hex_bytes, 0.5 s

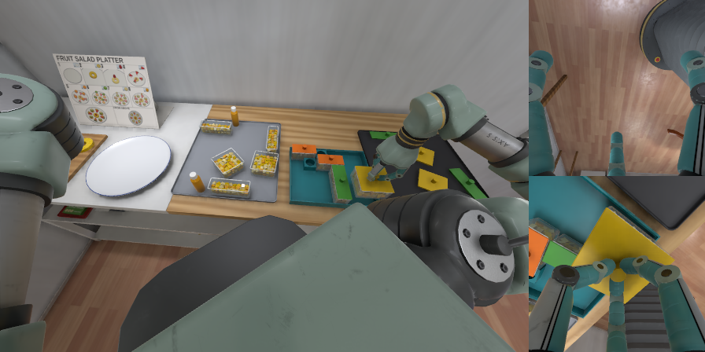R 354 453 325, 1 100 2, 1 2 -100, 9, tips 0 -11 146, 11 6 145, -13 7 145. L -469 309 -35, 0 100 0, 85 0 52, 142, tips 0 82 147, 71 -41 147, -71 -41 147. Base. Head -31 54. Camera 582, 0 81 58, 100 0 0

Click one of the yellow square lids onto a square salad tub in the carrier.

7EF80A9C3800800800F2B800800800800800800800800800800800800800800800000800800800800800800800800800800800800800800
